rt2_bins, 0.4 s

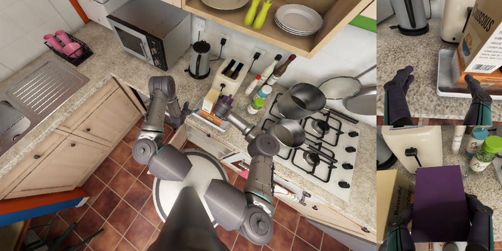R 449 59 1096, 66 2 -75, 2 -100 -1, 56, tips 0 -32 96, 8 34 97, -8 37 98. L 378 229 1019, 87 0 -50, 0 -100 0, 74, tips 0 43 96, 8 -42 97, -8 -42 97. Camera 28 31 1720, 30 20 -93, 55 -84 0

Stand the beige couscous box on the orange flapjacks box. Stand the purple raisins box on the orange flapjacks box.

0 128 127 128 127 126 128 126 128 118 130 128 141 130 128 129 127 128 128 126 128 128 128 45 128 125 128 128 132 128 128 131 128
